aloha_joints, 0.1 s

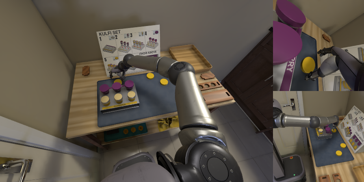R joints 91 29 66 64 -62 -34 -25, 633 -67 854, 0 1 -100, 68 73 0, 76, tips 13 -5 105, 20 84 105, 5 84 105, -9 34 55. Torso joints 762. Base. Head -19 55. Camera 120 -26 1423, 54 -19 -82, -33 -94 0
[1.591, 0.503, 1.149, 1.110, -1.079, -0.599, -0.444, 0.94, 0.013, -0.005, 0.105, 0.020, 0.084, 0.105, 0.005, 0.084, 0.105, -0.009, 0.034, 0.055, 0.762, 0.000, 0.000, 0.000, -0.340, 0.963]

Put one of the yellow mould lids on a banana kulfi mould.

[1.585, 0.501, 1.149, 1.102, -1.078, -0.595, -0.451, 0.94, 0.012, -0.005, 0.105, 0.020, 0.084, 0.105, 0.005, 0.084, 0.105, -0.009, 0.034, 0.055, 0.762, 0.000, 0.000, 0.000, -0.338, 0.962]
